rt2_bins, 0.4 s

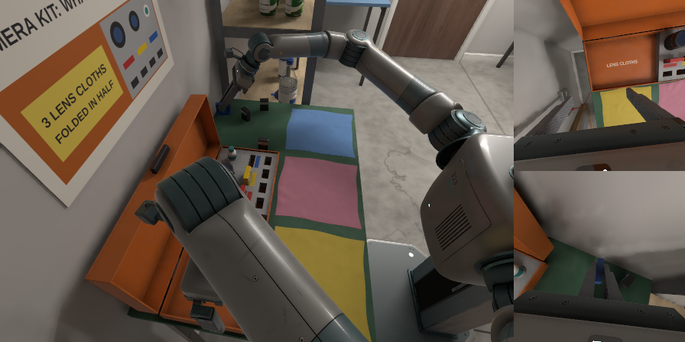R 815 -389 893, 55 15 -82, 27 -96 0, 15. L 622 282 1019, 0 0 -100, 0 -100 0, 128. Base. Camera 535 423 1503, 12 -64 -76, -99 -16 -2

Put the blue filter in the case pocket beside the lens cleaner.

0 104 136 142 128 128 90 229 128 128 128 128 128 128 0 128 128 128
